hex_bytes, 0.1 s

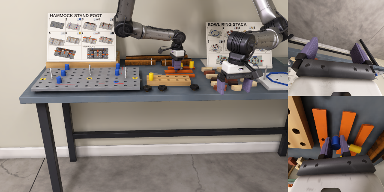R 194 540 1531, 0 100 0, -30 0 95, 24. L 335 413 918, 0 100 0, -98 0 -20, 94. Base. Camera 593, 0 44 90, 100 0 0

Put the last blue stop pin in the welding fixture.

8477F06EC800800800FF8800800800800800800000800800800
